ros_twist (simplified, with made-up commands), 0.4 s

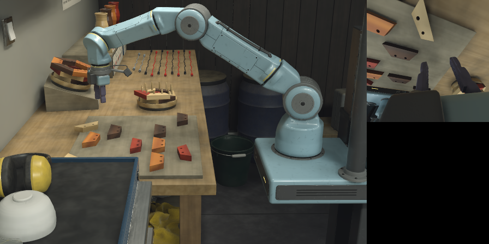R 700 -148 114, 0 0 -100, 51 -86 0, 41. Camera 429 1436 603, 0 -94 -34, -100 0 0

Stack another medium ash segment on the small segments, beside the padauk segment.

twist: {linear: {x: 0.086, y: 0.093, z: -0.091}, angular: {x: 0.02, y: 0.02, z: 0.17}}
gripper: {position: 0.041}
